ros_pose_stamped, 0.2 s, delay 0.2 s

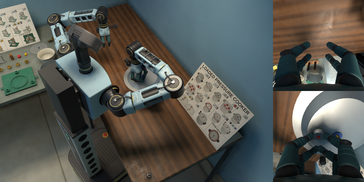R 329 -99 215, 5 -17 -98, 97 24 0, 18, tips 18 -17 130, 19 17 131, -19 4 126, -19 -5 126. L 364 295 222, 0 0 -100, -41 -91 0, 39, tips 18 28 131, 19 -28 131, -19 -27 131, -19 27 131. Base. Camera -290 -797 1282, 40 47 -78, 76 -65 0
right_pose: {position: {x: 0.3294, y: -0.0989, z: 0.2148}, orientation: {x: 0.615, y: 0.783, z: -0.053, w: 0.072}}
right_gripper: {position: 0.0177}
right_thumb: {thumb_x: 0.0183, thumb_y: -0.0168, thumb_z: 0.1299}
right_index: {index_x: 0.0186, index_y: 0.0171, index_z: 0.1311}
right_middle: {middle_x: -0.0186, middle_y: 0.0043, middle_z: 0.1264}
right_ring: {ring_x: -0.0186, ring_y: -0.0054, ring_z: 0.1264}
left_pose: {position: {x: 0.3637, y: 0.2953, z: 0.2221}, orientation: {x: -0.978, y: 0.208, z: 0.001, w: 0.002}}
left_gripper: {position: 0.0394}
left_thumb: {thumb_x: 0.0180, thumb_y: 0.0277, thumb_z: 0.1313}
left_index: {index_x: 0.0186, index_y: -0.0279, index_z: 0.1310}
left_middle: {middle_x: -0.0186, middle_y: -0.0275, middle_z: 0.1312}
left_ring: {ring_x: -0.0186, ring_y: 0.0273, ring_z: 0.1309}
base: {forward: 0.0000, left: 0.0000, turn_left: 0.000}

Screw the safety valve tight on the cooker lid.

right_pose: {position: {x: 0.3178, y: -0.0969, z: 0.2155}, orientation: {x: 0.818, y: 0.567, z: -0.075, w: 0.053}}
right_gripper: {position: 0.0028}
right_thumb: {thumb_x: 0.0190, thumb_y: 0.0123, thumb_z: 0.1144}
right_index: {index_x: 0.0196, index_y: -0.0251, index_z: 0.1011}
right_middle: {middle_x: -0.0186, middle_y: -0.0233, middle_z: 0.1063}
right_ring: {ring_x: -0.0186, ring_y: 0.0224, ring_z: 0.1063}
left_pose: {position: {x: 0.3633, y: 0.2959, z: 0.2222}, orientation: {x: -0.978, y: 0.208, z: 0.001, w: 0.002}}
left_gripper: {position: 0.0396}
left_index: {index_x: 0.0186, index_y: -0.0276, index_z: 0.1310}
left_middle: {middle_x: -0.0186, middle_y: -0.0273, middle_z: 0.1312}
left_ring: {ring_x: -0.0186, ring_y: 0.0272, ring_z: 0.1312}
base: {forward: 0.0002, left: 0.0001, turn_left: 0.000}
